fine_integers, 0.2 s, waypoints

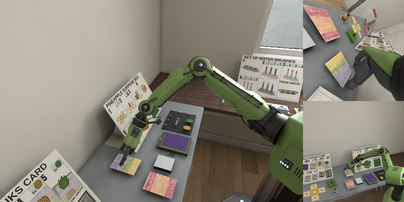R 589 -425 90, 36 -31 -88, 60 80 -3, 63, tips 15 -4 124, 20 32 83, 10 116 124, -9 30 78. Camera 745 150 728, -38 -76 -53, -89 45 -2
58943,-42496,8999,8410,25381,-2539,6275,1531,-383,12440,1960,3153,8310,1023,11631,12359,-883,3028,7809

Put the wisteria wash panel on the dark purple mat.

59053,-42521,6878,8373,25393,-2420,6292,1537,-374,12443,1958,3155,8384,969,11618,12341,-880,3025,7797
